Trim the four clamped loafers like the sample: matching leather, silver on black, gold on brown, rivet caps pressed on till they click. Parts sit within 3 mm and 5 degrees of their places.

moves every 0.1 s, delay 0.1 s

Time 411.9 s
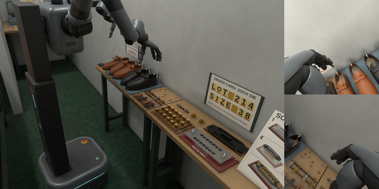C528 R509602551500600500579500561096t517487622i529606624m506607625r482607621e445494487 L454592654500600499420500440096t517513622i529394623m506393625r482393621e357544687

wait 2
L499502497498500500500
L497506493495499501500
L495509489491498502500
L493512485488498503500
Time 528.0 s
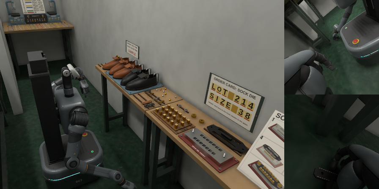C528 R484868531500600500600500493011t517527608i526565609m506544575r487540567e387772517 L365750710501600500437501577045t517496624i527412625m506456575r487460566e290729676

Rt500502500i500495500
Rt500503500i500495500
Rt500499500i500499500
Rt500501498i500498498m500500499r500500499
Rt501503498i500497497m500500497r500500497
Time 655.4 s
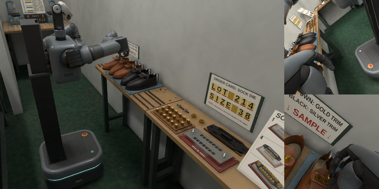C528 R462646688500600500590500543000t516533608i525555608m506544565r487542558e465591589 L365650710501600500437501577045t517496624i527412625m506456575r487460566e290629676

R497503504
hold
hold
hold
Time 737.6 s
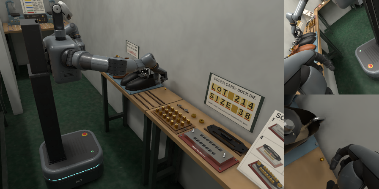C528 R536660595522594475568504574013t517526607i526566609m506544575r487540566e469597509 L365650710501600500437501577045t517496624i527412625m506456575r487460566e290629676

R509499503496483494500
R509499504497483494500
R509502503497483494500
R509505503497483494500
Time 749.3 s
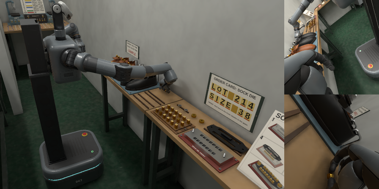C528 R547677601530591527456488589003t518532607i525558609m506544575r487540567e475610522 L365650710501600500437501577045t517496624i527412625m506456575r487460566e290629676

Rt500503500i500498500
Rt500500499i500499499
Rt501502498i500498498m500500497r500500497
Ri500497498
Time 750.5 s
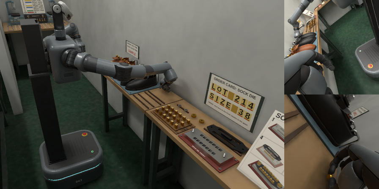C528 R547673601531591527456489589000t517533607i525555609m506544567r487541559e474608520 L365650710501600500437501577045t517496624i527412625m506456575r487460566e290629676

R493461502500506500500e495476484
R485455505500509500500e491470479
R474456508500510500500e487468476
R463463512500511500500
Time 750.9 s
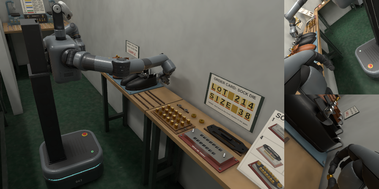C528 R544658602533591524464489593000t517533607i525555609m506544566r487541559e472599514 L365650710501600500437501577045t517496624i527412625m506456575r487460566e290629676

R456473514500512500500
R450483516500513500500i500495498m500501499r500501499
R447490518500513501500
R446494520500513501500
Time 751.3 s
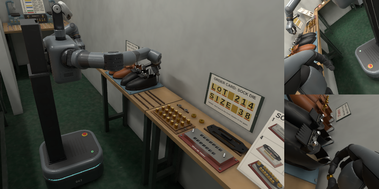C528 R523645608538591516484490598000t517533607i525555609m506545565r487542558e462586502 L365650710501600500437501577045t517496624i527412625m506456575r487460566e290629676

R448496524501513501500
R450496529501513500500
R455495534500514500500
R461493540501514500500
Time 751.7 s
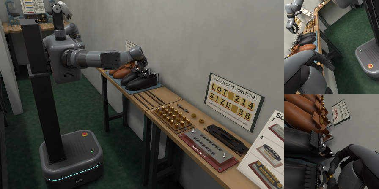C528 R500643618539591508503490599000t517533607i525555609m506545565r487542558e464588504 L365650710501600500437501577045t517496624i527412625m506456575r487460566e290629676

R468494545501513500500
R474494549500513500500e529509556
R480494551500512500500e525505563
R485494552500511499500e519504565
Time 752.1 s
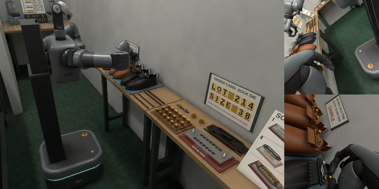C528 R488641634540592502521489597000t516533607i525555609m506545565r487542558e473592520 L365650710501600500437500577045t517496624i527412625m506456575r487460566e290629676

R488496547500509499500e512505559
R489500540500507500500t502505499i500496497e506504549
R493505528501505500500e501504537
R497511514501504499500
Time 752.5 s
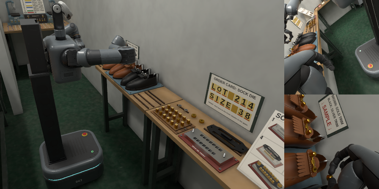C528 R481640656540592495535490593000t517533608i525555609m506545565r487542558e479594549 L365650710501600500437501577045t517496624i527412625m506456575r487460566e290629676

R499511504t502504499
R500506500500501500500t502502499i500497498m500499501r500499501
Rm500499502r500499502
Rt501503499m500499503
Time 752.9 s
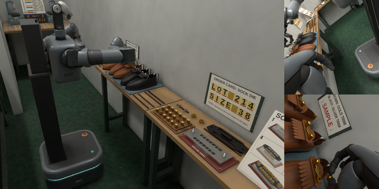C528 R481643658540591494538489592000t518533608i525555609m506544566r487542558e479596551 L365650710501600500437500577045t517496624i527412625m506456575r487460566e290629676

Rr500500502
R500502500
R500505500
R500507500
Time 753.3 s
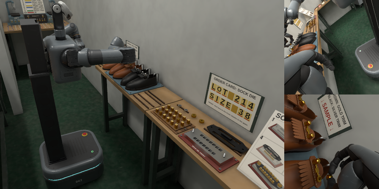C528 R481644658540591494538489592000t517533608i525555609m506544568r487541560e479596551 L365650710501600500437501577045t517496624i527412625m506456575r487460566e290629676

R500507500
R500505500
hold
hold
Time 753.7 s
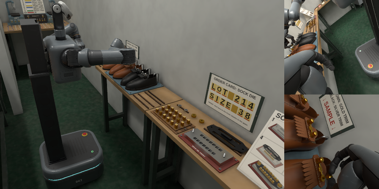C528 R481646658540591494538489592000t517533608i525555609m506544568r487542561e479597551 L365650710501600500437501577045t517496624i527412625m506456575r487460566e290629676

hold
R500501500
R500502500
R500504500
R500504500
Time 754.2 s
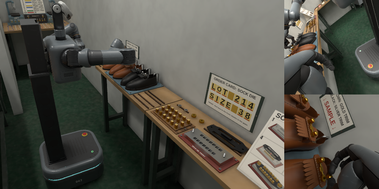C528 R481647658540591494538489592000t517533608i525555609m506544568r487542561e479598551 L365650710501600500437501577045t517496624i527412625m506456575r487460566e290629676

R500503500
R500504500
R500504500
R501504500
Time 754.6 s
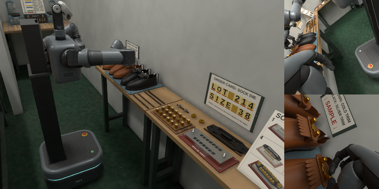C528 R480649658540591494538489592000t517533608i525555609m506544568r487542561e479599551 L365650710501600500437501577045t517496624i527412625m506456575r487460566e290629676

hold
R500500500t501503499
R501500500
Rt501504499
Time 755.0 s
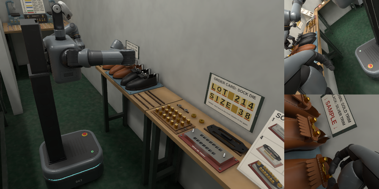C528 R480649658540591494538489592000t517533608i525555609m506544568r487542561e479599551 L365650710501600500437501577045t517496624i527412625m506456575r487460566e290629676

Rr500500499
hold
hold
Rt502504498i500496498m500500499
R501501499t502507497i500494497
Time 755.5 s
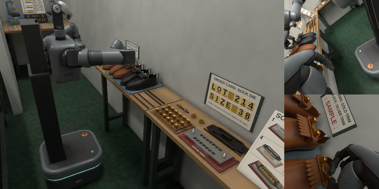C528 R480649658540591494538489592000t517533608i525555609m506544568r487542560e479599551 L365650710501600500437501577045t517496624i527412625m506456575r487460566e290629676

Rt502511495i499490494m500501498r500500499
R501502500t502512494i499489493m500501498r500501498
R501503500t502513494m500501498
R501504499m500500498r500501498
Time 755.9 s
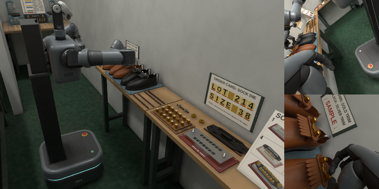C528 R480649658540591494538489592000t517534607i525555609m506545566r487542558e479599551 L365650710501600500437501577045t517496624i527412625m506456575r487460566e290629676

R501505499i499488493m500500498
R501506499
R501507499
R501508499
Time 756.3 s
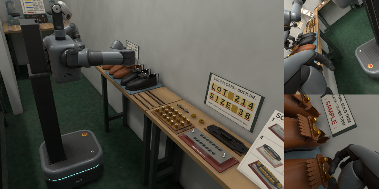C528 R480649658541591495538488592000t516534607i525555609m506545564r486543557e479599551 L365650710501600500437501577045t517496624i527412625m506456575r487460566e290629676

R502508499
R502509499
R502510499
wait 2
R502508499t502507497i499493496
R502506499t501501500i500499500
R502505499t500499500i500501500
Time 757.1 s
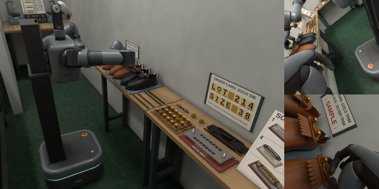C528 R480649658541591495538488592000t516533607i525555609m506545564r486543557e479600551 L365650709501600500437501577045t517496624i527412625m506456575r487460566e290629676

R502504499t500498500i500502500
R502497499t500497500i500503500
R502489498t500497500i500503500
R503483491t500493501i501509500m500499503r500499503
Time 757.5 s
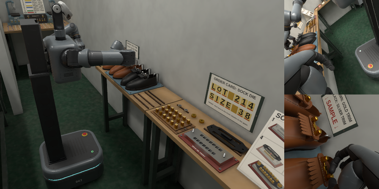C528 R481649658540591494538489592003t516532607i525557609m506545564r486543557e479599551 L365650710501600500437501577045t517496624i527412625m506456575r487460566e290629676

R505482481t501490500i501514500m500499507r500498506
R510485469t501487502i501517500m500499507r500498507
R514488460t501490502i501511500m500500506r500499505e495489458
R515490455t501494500m500500505r500500504e491487452
